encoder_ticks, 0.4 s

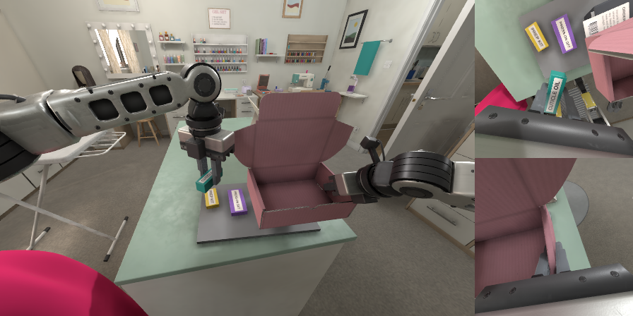R joints 87 90 -90 135 53 -59 56, 428 -325 150, 68 1 -74, 1 -100 -1, 9. L joints 100 14 -83 87 99 -100 38, 437 10 217, 0 0 -100, -58 -82 -1, 25. Torso joints 365. Base. Head -8 32. Camera 129 -12 460, 84 -12 -53, -14 -99 0
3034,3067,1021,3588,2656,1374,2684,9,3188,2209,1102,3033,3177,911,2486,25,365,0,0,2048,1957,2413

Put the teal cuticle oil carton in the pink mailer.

3034,3052,1024,3596,2652,1361,2698,0,3216,2116,1091,2983,3207,925,2707,16,364,0,0,2048,1957,2413
